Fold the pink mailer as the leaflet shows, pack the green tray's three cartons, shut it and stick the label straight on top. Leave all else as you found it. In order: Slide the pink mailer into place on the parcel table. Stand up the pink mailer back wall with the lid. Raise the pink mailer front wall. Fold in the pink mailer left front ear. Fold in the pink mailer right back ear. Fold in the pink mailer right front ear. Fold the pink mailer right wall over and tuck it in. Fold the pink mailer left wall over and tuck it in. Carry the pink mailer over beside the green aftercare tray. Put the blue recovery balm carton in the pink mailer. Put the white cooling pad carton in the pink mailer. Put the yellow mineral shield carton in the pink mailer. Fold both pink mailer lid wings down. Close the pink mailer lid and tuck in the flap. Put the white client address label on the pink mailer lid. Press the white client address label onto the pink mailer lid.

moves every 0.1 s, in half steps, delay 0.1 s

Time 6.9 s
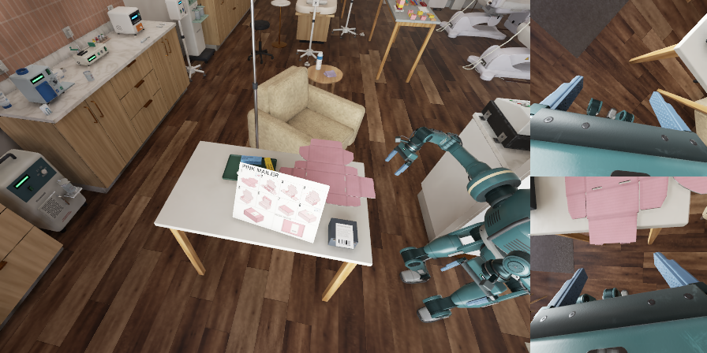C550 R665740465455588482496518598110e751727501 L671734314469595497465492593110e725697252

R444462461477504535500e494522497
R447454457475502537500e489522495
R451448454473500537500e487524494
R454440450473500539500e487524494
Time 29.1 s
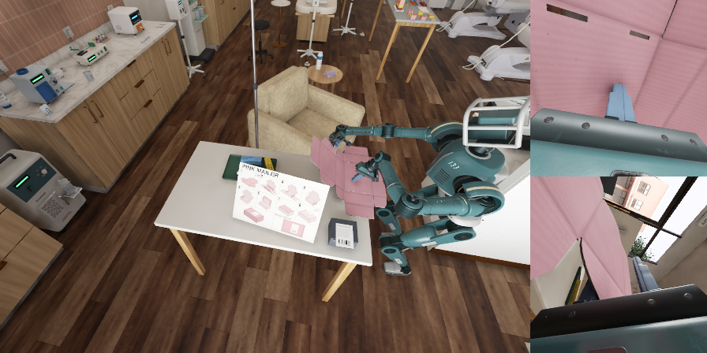C550 R595745508458488410556418485042e693750554 L625772468459591508411458517000e649716389

R518490500510484532500
R516492498514488530500
R516492498515492528500
R516490498515492528500
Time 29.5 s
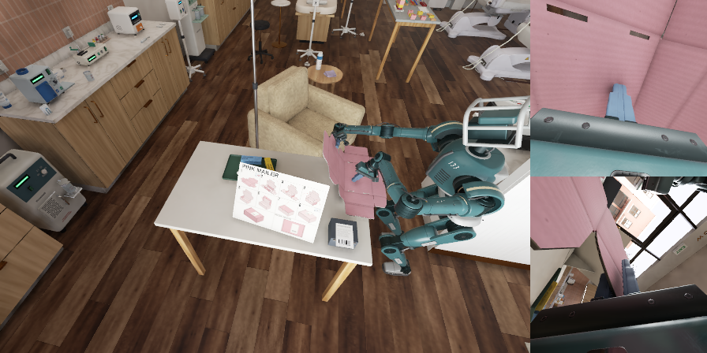C550 R599743508470488405575436485013e690748551 L625772468459591508411458517000e649716389

R519490496517492528500
R523490497517492526500
R527490495517492526500
R531490496517494528500
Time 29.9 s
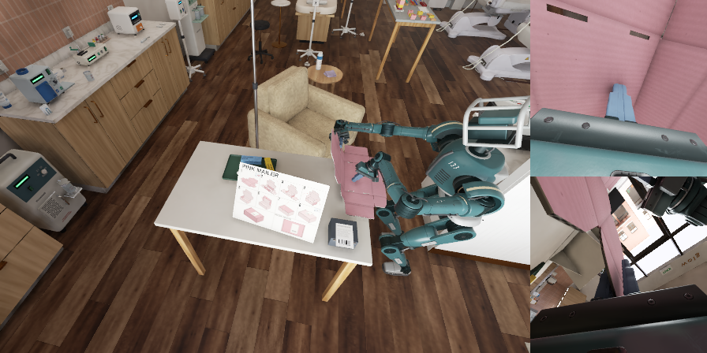C550 R604740507478495403588455482013e691746553 L625772468459591508411458517000e649716389

R535490494517496528500
R535492494517496528500
R535496494517496528500
R535498496517496526500
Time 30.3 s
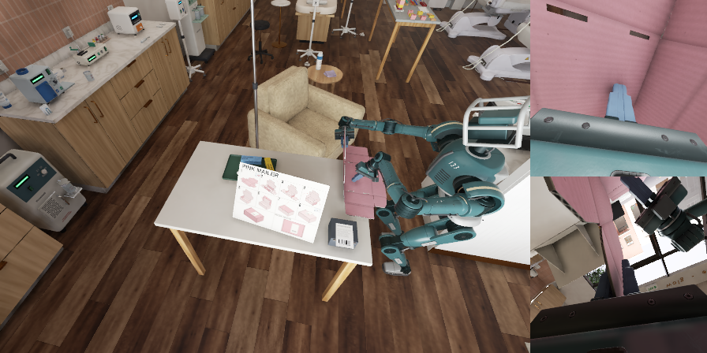C550 R612737505481504402596478480013e696746559 L625772468459591508411458518000e649716389

R535500496517498526500
R535500494517498528500
R535502494515498528500
R533504494513500526500
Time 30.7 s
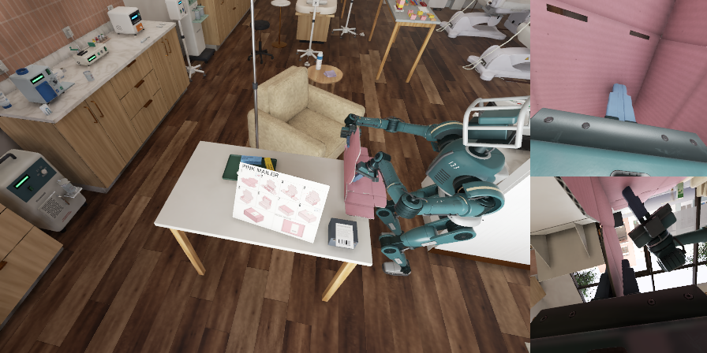C550 R620737503480513403598502480013e702747564 L625772468459591508411458518000e649716389

R521504497508500515500
hold
R498502502
hold
R498502502500500500488
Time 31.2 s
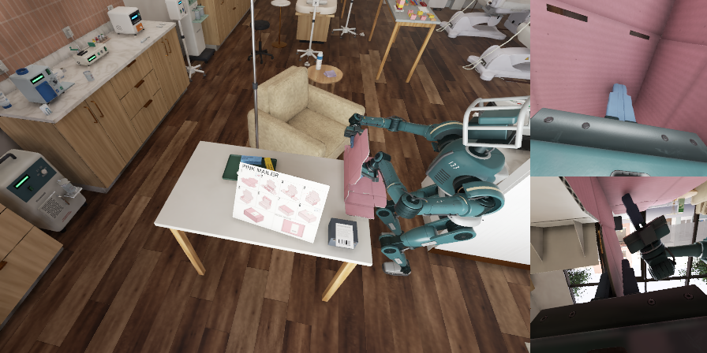C550 R624737503478516404597512480012e707747567 L625772468459591508411458518000e649716389

R500502502500500502500
R502502500501500504500
R502504500501498504500
R504504500501498504500 L500516498
